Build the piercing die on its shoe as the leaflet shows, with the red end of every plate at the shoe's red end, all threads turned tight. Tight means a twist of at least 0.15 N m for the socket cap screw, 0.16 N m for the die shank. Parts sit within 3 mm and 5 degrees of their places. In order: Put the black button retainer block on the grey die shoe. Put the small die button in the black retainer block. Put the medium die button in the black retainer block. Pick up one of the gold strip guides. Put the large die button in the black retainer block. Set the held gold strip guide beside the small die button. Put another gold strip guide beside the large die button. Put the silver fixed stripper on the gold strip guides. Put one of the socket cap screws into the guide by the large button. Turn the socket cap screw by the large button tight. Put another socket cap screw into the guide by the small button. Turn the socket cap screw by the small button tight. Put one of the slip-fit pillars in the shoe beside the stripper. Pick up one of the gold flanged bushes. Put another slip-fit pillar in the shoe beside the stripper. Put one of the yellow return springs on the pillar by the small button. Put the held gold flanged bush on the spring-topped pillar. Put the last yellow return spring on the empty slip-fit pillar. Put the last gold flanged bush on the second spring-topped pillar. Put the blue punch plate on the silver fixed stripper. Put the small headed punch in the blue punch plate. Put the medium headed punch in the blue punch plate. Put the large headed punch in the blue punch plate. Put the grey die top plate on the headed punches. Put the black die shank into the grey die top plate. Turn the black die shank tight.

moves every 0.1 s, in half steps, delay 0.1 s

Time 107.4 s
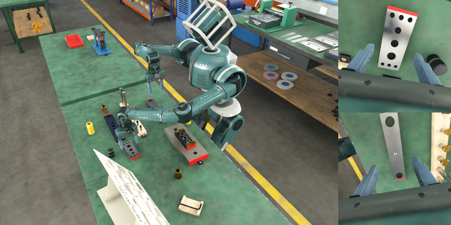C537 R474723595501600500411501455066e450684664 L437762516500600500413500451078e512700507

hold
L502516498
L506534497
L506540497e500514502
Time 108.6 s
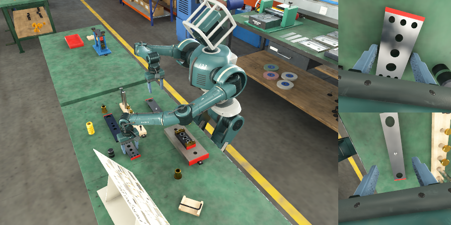C537 R474723595500600500411501455066e449684664 L438770515500600500413500451061e512704508

L500500500500500500460
L500500500500500500490
L500500500500500500490
L500498500500500500490
L500492500
L500484500
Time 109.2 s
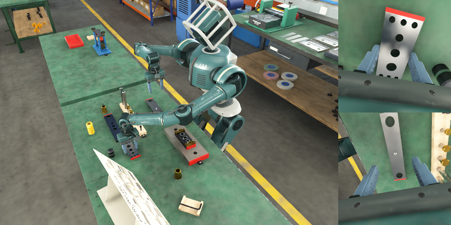C537 R474723595500600500411501455066e449684664 L438770515500600500413500451056e512704508

L498474500
L500464500
L500456500
L500458500
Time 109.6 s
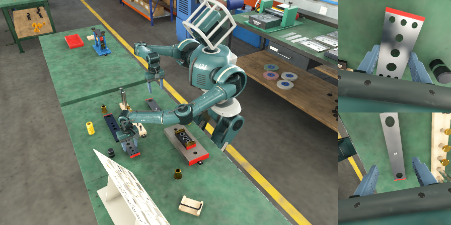C537 R474723595501600500411501455066e449684664 L438764515500600500413500451056e513701506

L500468500
R500500500 L500480500
hold
hold
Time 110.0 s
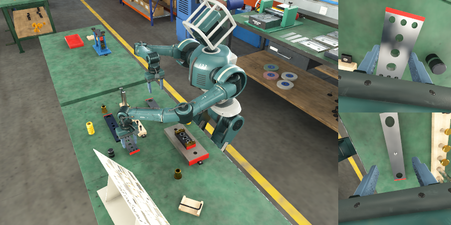C537 R474723595501600500411501455066e449684664 L438760515500600500413500451056e513699506

hold
L522494500
L548488499
L576484498500502500500
L597480501e575496420
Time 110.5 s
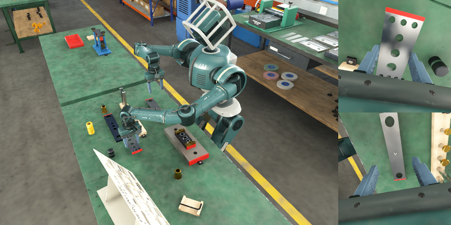C537 R474723595501600500411501455066e449684664 L443759515500600500413500451056e517700500

L609478501500504500500e581492424
L611478501e580494436
L613478501500502498500e581492444
L610478499500502498500
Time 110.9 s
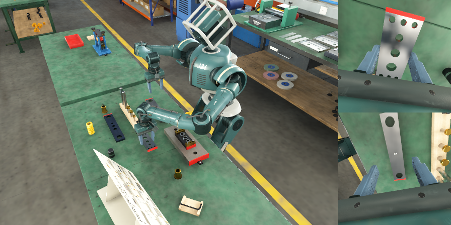C537 R474723595501600500411501455066e449684664 L466755516499600500412499453056e534699483

L608480499502504498500
L602480500
L585484502500502498500
L560488502
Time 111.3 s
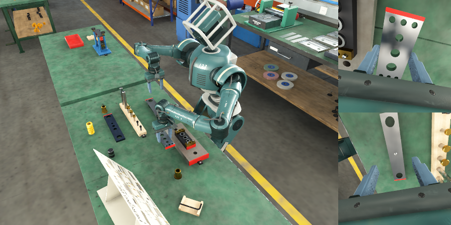C537 R474723595501600500411501455066e449684664 L492751515499600500411500455056e555698473

L530492501
hold
hold
hold
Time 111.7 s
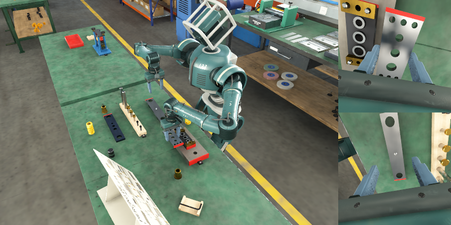C537 R474723595501600500411501455066e449684664 L497750516500600500411500455056e558697472

L519498510
L542498520
L561500530
L570500533
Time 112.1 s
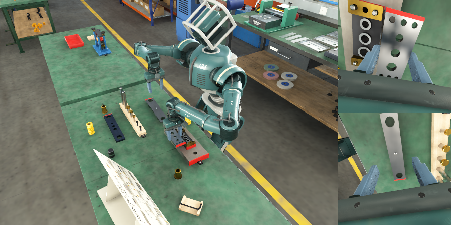C537 R474723595501600500411501455066e449684664 L503750519500600500411500455056e563698471

L557504529500500500500
L538508520
L517510510
L504510502
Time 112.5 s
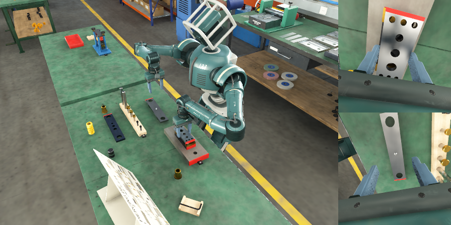C537 R474723595500600500411501455066e449684664 L514751524500600500411500455056e567698471

hold
hold
hold
L500504500
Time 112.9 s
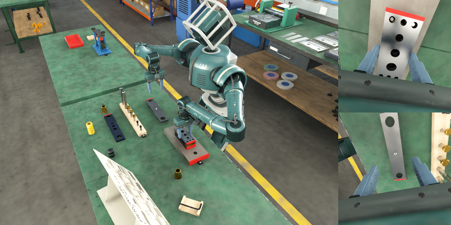C537 R474723595500600500411501455066e449684664 L515753524500600500411500455056e567699471

L500514500500500502510e500498502
hold
L500502500
L500502500
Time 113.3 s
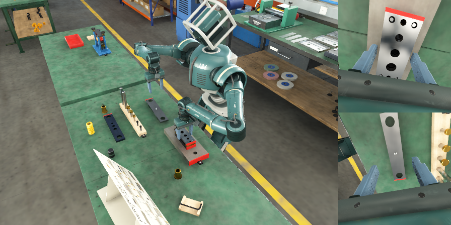C537 R474723595500600500411501455066e449684664 L514755524499600500411499455066e568699471

R500500498500498500463 L500498500
R493506491500488500500 L502480498
R486514477500474500500 L503460492
R478524460498454500500 L515450464
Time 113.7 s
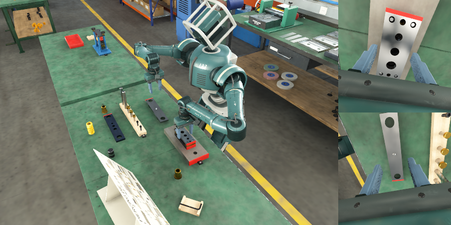C537 R473724593501600501416501446042e449685662 L515751523499600500411499455066e568697470

R470532445498434500500 L526450433
R465540433500420500500 L537466404
R461546428498412500500 L543482387
R458546426498410500500 L544498391500500498500
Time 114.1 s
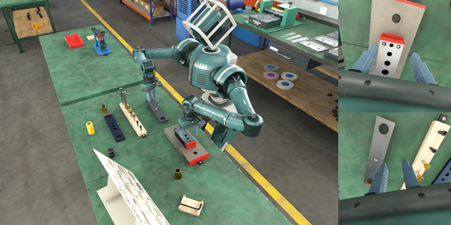C537 R465733579501600500458501409029e448691651 L522743504499600500411499455066e590690470

R456546426498408500500e502510440 L539512402
R456546426498408502500 L526528433
R458544424496410502500 L513534465
R461542430498416500500 L505524485
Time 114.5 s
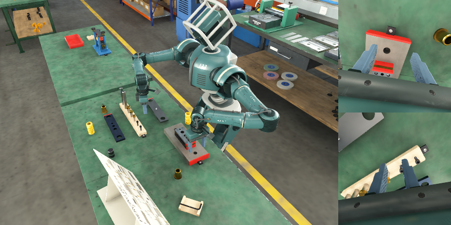C537 R457742565500600501519500402029e449693641 L528747489500600500411500455066e601688473

R466538441498428500500
R475528454498444500500
R483516472498464502500
R491508487498482502500
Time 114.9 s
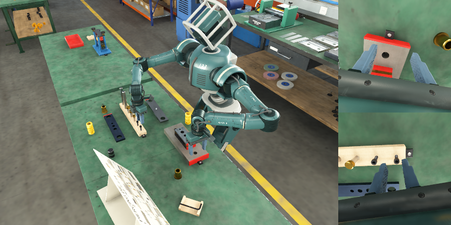C537 R450749553500600500563500422029e451695628 L528749488500600500411500455066e602688473

R498502496
hold
hold
R500516500
R502532500
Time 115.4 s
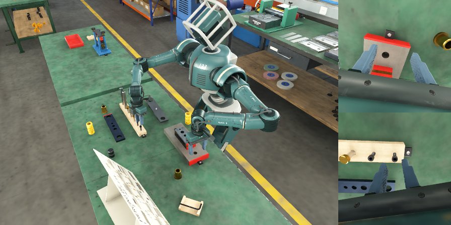C537 R449750552500600500566500425029e452695627 L528749488500600500411500455066e602688473

R502536500
R500532500500500500471
R500520500
hold
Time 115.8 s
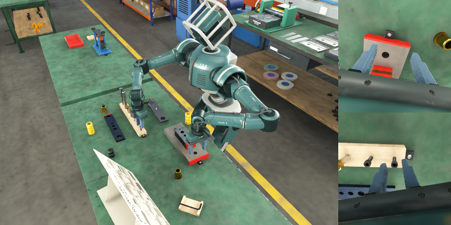C537 R450757552500600500566500425029e452699627 L528749488500600500411500455066e602688473

hold
hold
hold
R500496500
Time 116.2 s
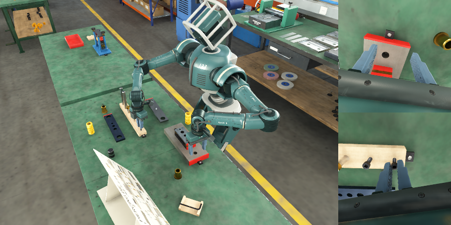C537 R450758552500600500566500425012e452699627 L528749488500600500411500455066e602688473

R500478500
R504454500
R520432496500492500500
R541422490500484500500
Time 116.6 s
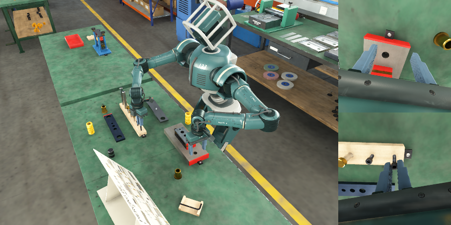C537 R450751552500600500567500426012e452697627 L528749488500600500411500455066e602688473

R572430481500472500500
R596446474502462498500
R612460471502456500500
R621468468500454500500
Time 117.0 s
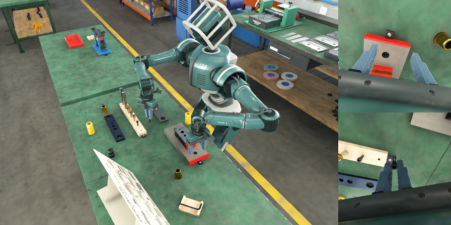C537 R471736546500600500585500447012e454688619 L528749488500600500411500455066e602688473

R623474468500452500500
R624480470500452498500
R614490471500456498500
R602502474500462498500
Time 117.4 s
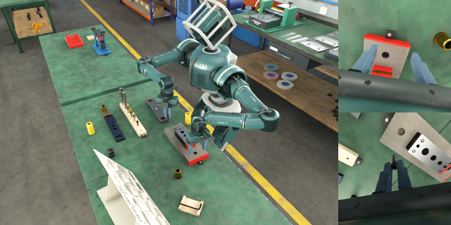C537 R495732540500600500597500477012e460686608 L528749488500600500411500455066e602688473

R567520483500474500500
R533530493498486500500
R512522497
hold
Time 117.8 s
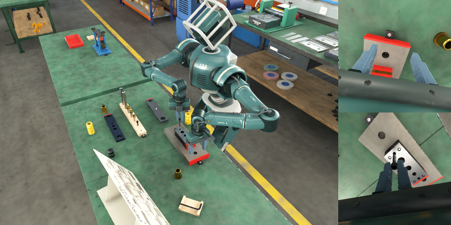C537 R508736537500600500600500494012e466688599 L528749488500600500411500455066e602688473

hold
hold
R496512498502500498500
R494524497504500498500
R496524498
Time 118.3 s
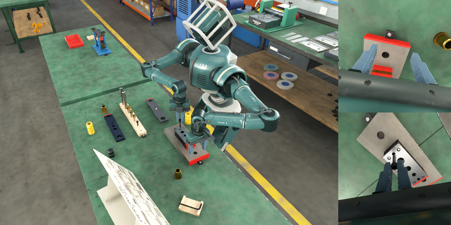C537 R508737537501600500600499494012e466689599 L528749488500600500411500455066e602688473

R500514500
R500508500
hold
hold
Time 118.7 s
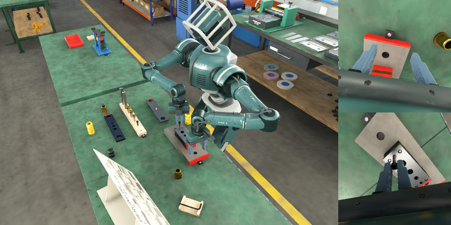C537 R507741536501600501600499494012e467691599 L528749488500600500411500455066e602688473

hold
R500516500
R500532500
R500536500
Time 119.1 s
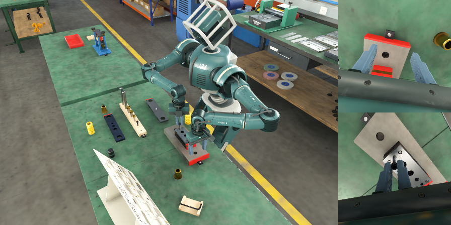C537 R507744536501600501600499494012e467691599 L528749488500600500411500455066e602688473

R500534500
R500528500
R500518500500508500500
R500510500502546500500
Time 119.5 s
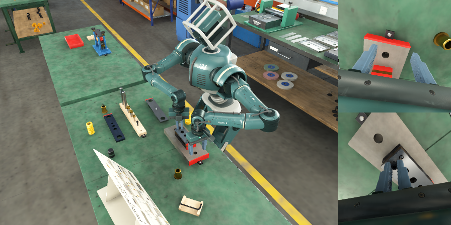C537 R508750536501600501600499493013e467695599 L528749488500600500411500455066e602688473

R498502500502586500500
R498502500500604500500e499518506
R498502500500608500500
R498502500502608500500
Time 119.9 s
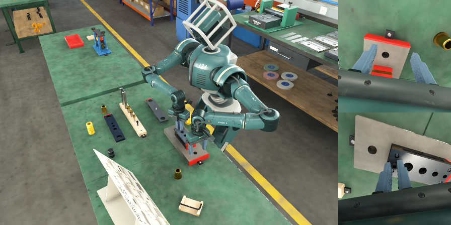C537 R507751536502600501576499435012e467697600 L528749488500600500411500455066e602688473

R498502500502608500500
R498502500500610502500
R500502500500610502500
R500502500500608500500e502518502
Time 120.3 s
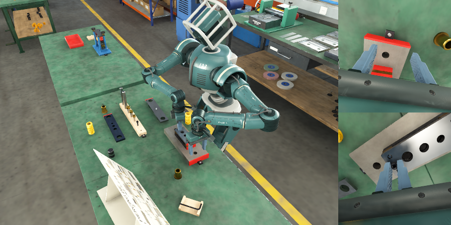C537 R507751537501600499504499400012e467699600 L528749488500600500411500455066e602688473

R500502498500608500500
R500502498502610500500
R500502498502610502500
R500502498500610502500e508522499
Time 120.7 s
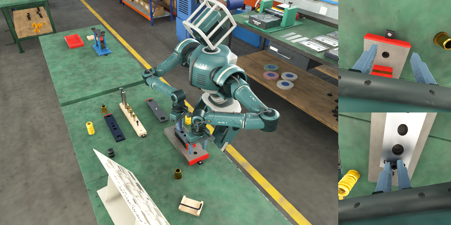C537 R507751537501600499430500428012e467702601 L528749488500600500411500455066e602688473

R500502496500610502500
R500502496500610500500
R498502496500610502500e500494498
R498502496500610502500
